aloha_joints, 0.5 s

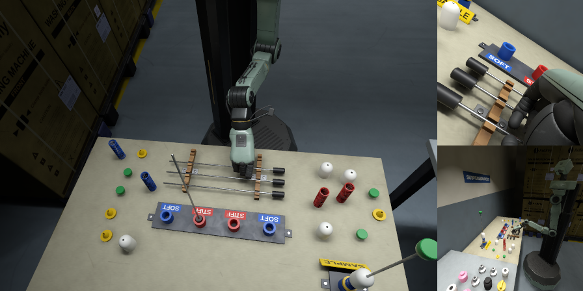R joints 58 -13 121 14 -68 -12, 357 -307 18, 13 2 -99, 70 -71 8, 3, tips 22 41 128, 24 72 131, 8 53 90, -14 48 80. Torso joints 578. Base. Camera 712 -630 888, -48 28 -83, 60 79 -8
[1.015, -0.234, 2.108, 0.249, -1.181, -0.202, 0.02, 0.022, 0.041, 0.128, 0.024, 0.072, 0.131, 0.008, 0.053, 0.090, -0.014, 0.048, 0.080, 0.578, 0.000, 0.000, 0.000]

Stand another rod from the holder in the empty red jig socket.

[1.015, -0.238, 2.095, 0.251, -1.163, -0.206, 0.00, 0.022, 0.045, 0.128, 0.025, 0.067, 0.131, 0.007, 0.053, 0.090, -0.014, 0.048, 0.079, 0.578, 0.000, 0.000, 0.001]
